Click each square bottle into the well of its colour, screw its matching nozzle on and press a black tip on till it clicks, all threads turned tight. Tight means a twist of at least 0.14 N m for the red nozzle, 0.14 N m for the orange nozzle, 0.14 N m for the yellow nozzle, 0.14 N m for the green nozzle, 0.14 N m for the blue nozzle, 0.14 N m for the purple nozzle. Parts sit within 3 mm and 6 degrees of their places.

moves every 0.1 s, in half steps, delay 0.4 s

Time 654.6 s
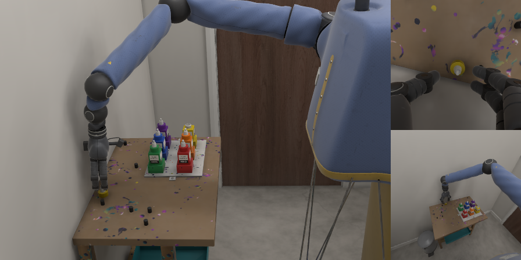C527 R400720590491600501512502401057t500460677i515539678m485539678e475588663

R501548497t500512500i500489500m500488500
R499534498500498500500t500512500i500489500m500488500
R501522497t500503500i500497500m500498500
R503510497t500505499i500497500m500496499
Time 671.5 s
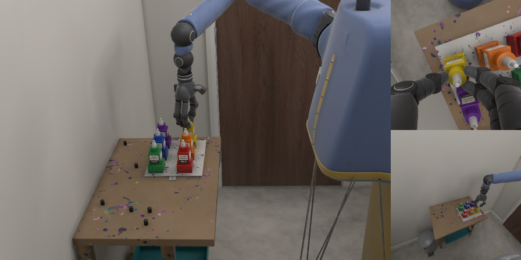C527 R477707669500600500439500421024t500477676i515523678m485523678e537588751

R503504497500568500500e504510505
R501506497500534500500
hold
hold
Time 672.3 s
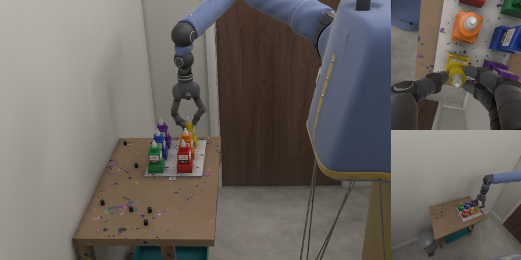C527 R477707669500600500400500493024t500476676i515523678m485523678e537590752

R502494499500462500500t500497500i500503500m500504500
R503496497500450500500t500497500i500504500m500504500e502496499
R503496497500430500500
R502496499501412502500i500501500
R500496500501404502500i500501500e505496503
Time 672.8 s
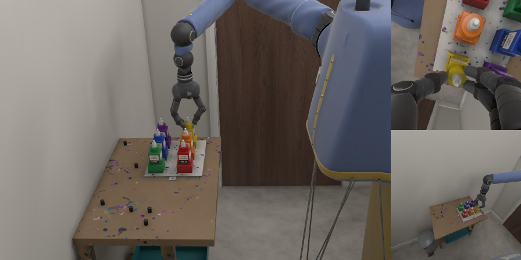C527 R477706669500600500401500484028t500474677i515524678m485524678e537590752

R500498500500404500500t500499500
R499498498500404500500e499492496
R501498497500404500500
R499496498500404500500
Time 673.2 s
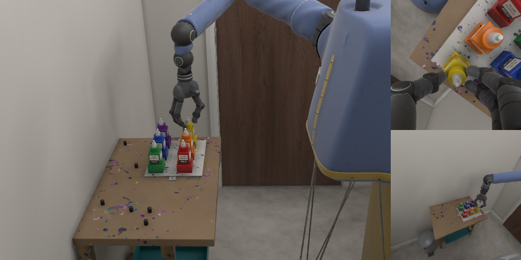C527 R477706669500600500426500433034t500471677i515528678m485528678e537588752

R499496498500404500500e499496498
R499498498501404502500
R499498496501404502500e499492496
R501498497500404500500
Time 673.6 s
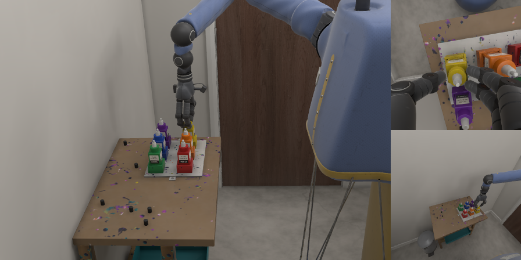C527 R477706669500600499487500401035t500470677i515528678m485528678e537587751

R501496497500402500500
R501496497500404500500e503494501
R501498496501404502500
R501498496501404502500e499490496
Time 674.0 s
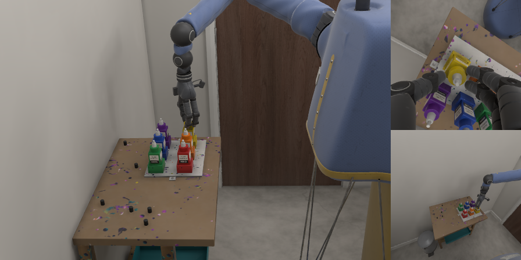C527 R476706669500600500547500412035t500470677i515528678m485528678e536585750

R503498495500404500500
R501496496500404500500
R503498497500404500500e499496496
R503496497500402500500
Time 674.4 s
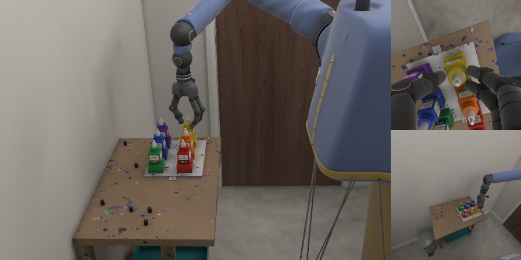C527 R476706669500600500596500472035t500470677i515528678m485528678e536583749

R503496495501402502500e501492497
R503496495501404502500
R503496497500404500500e502494499
R506498498500404500500
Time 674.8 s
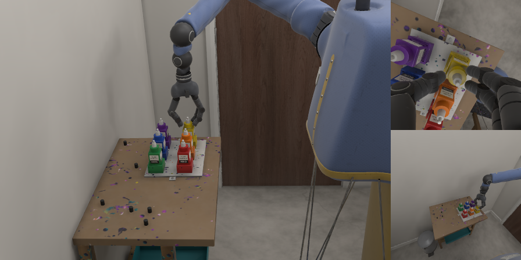C527 R476706669501600500591500540035t500470677i515528678m485528678e535581749

R505498496500404500500e502494499
R503498497500410500500
R501496497500420500500
R504496499500452500500
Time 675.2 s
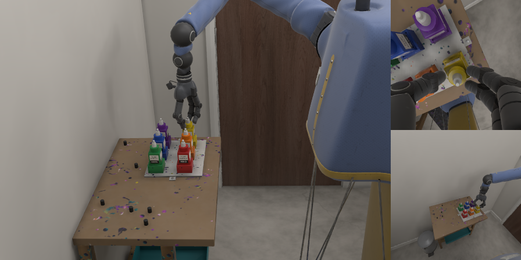C527 R476706668500600500543500590035t500470677i515528678m485528678e535579748

R504496499500482500500
hold
R501498497
Rt500505499i500496500m500496500
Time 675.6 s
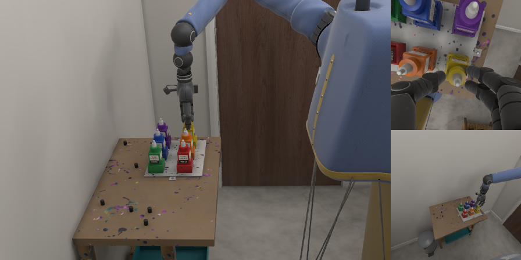C527 R476706668500600500483500599035t500470677i515528678m485528678e535578747

Rt500506499i500495500m500495500
Rt500506500
Rt500499500i500495500m500495500
Rt500502499i500498499m500498499
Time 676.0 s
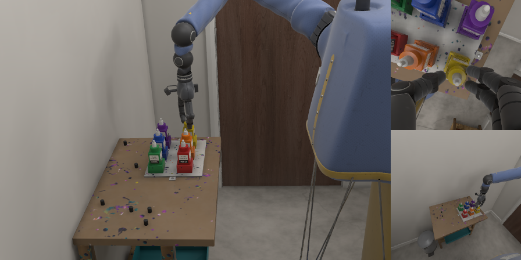C527 R477706668500600500480500598035t500470677i515528678m485528678e535578748

Rt500507497i500495498m500495498
Rt500513496i500492497m500492497
Rt500514495i500491497m500491497
R501496497500504500500i500491497m500491497e503498501
R501500497500526500500i500490497e501502502
R501504497500554500500
R502506499500576500500t500512496m500490497
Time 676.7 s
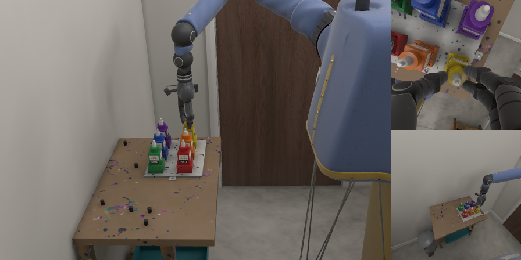C527 R477706668500600500480500598026t500475676i515523678m485523678e535578748

R500506500500590500500e502516506
R500506500500598500500
R502506499502600499500
R502506499502600499500e499516504
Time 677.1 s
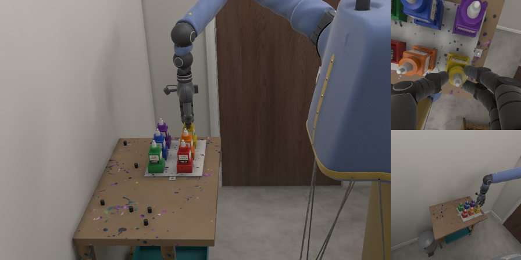C527 R476707668500600500506500600024t500476676i515523677m485523677e535579748

R500506500500598500500
R502504499500598500500e504514507
R503504501500600500500
R503506501500600500500
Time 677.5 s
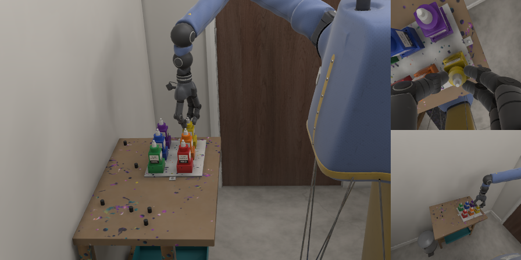C527 R476707668500600500563500578024t500476676i515523677m485523677e535580748

R503506501500598500500e501516504
R503504501502598499500
R504504499502600499500
R504506501500600500500e504516507
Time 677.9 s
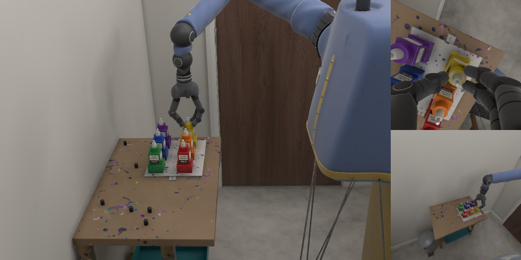C527 R476707668500600500598500518024t500476676i515523677m485523677e536582749

R504506501500598500500
R504504501500598500500
R504506499500598500500e504516507
R504506499500600500500
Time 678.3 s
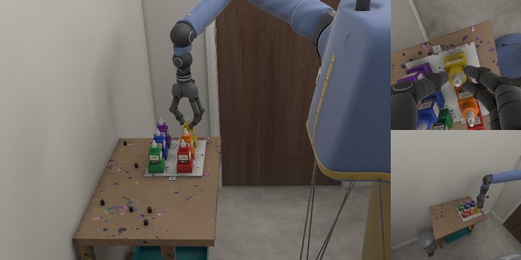C527 R476707669500600500581500441024t500476676i515523677m485523677e536585750

R504504499500600500500e504514505
R506504498500598500500
R506504498500598500500e503510503
R503506497499600498500
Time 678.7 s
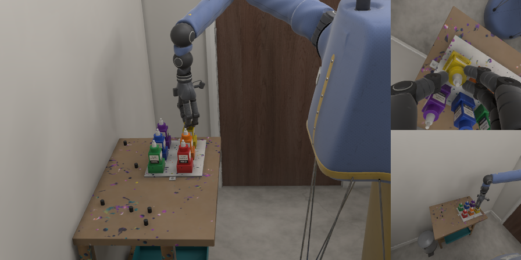C527 R476707669500600500523500403024t500476676i515523677m485523677e536587751

R503504497499600498500
R503504497500598500500e501516504
R503506497500598500500
R503504497500592500500e504512505
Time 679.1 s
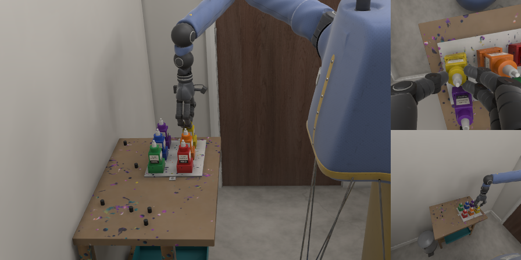C527 R477707669500600500453500412024t500476676i515523677m485523677e537588751

R503504497500582500500
R503504497502550499500
hold
R501504497500504500500
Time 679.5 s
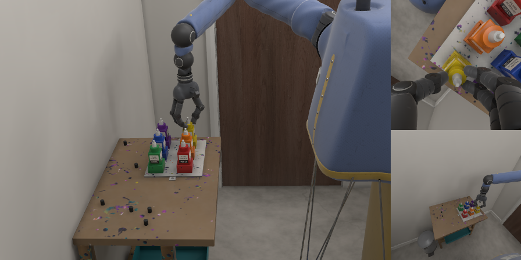C527 R477707669500600500410500456024t500476676i515523677m485523677e537590752

hold
hold
R501502497t500509497i500493498m500493498
R501498497500498500500t500503499i500498499m500498499
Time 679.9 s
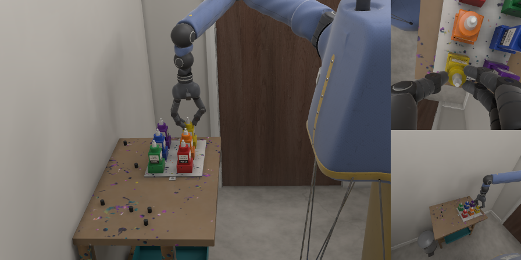C527 R477707669500600500400500493024t500476676i515523677m485523677e536590752

R501496497500488500500t500499500i500501500m500501500
R503494497500476500500t500498500i500502500m500502500
R503494497500462500500t500498500i500503500m500503500e502494499
R502496499500448500500i500502500
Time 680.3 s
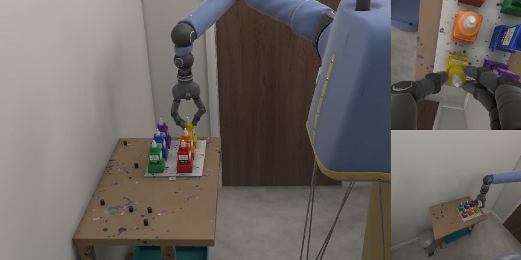C527 R477707669500600500400500494025t500476676i515523677m485523677e537591752

R502496499500428500500
R502498499501410502500t500499500i500501500m500501500e504494501
R500498500501402502500t500499500m500502500
R499496498500400500500t500498501i500501501m500502501
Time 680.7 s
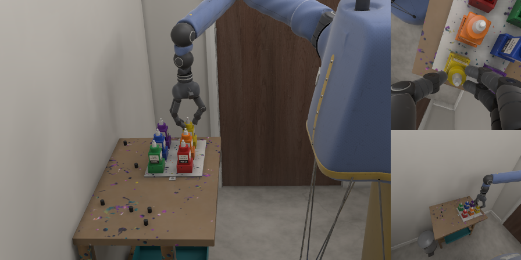C527 R477707669500600500404500473030t500473676i515526677m485525677e537590752

R499496498502400499500i500501501e497500499
R499498498500400500500e499492498
R499498498500400500500i500501500
R501498497500400500500
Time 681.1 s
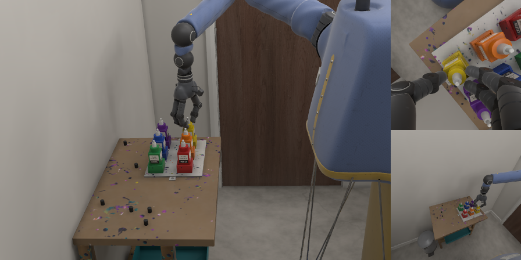C527 R477707669500600499447500415033t500472676i515527678m485527677e537588752

R501496497501400502500e501492497
R499496496501400502500
R499496496500402500500
R501498496500402500500e499496498
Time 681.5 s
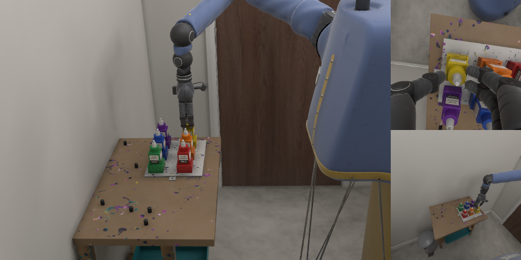C527 R476707669501600500518500402035t500470677i515528678m485528678e536587751

R501498497500400500500
R501496497501400502500
R501498496501400502500e499494496
R503498495500400500500
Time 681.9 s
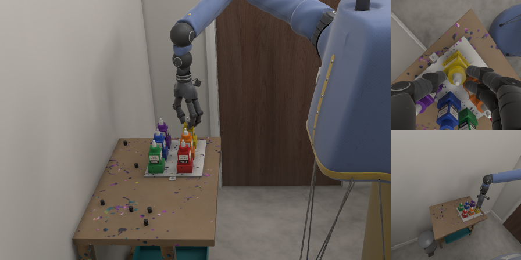C527 R476707669500600500573499431035t500470677i515528678m485528678e536585750

R503496495500400500500
R503496497500400500500e502494499
R503498497500400500500
R503498495500400500500e499490496
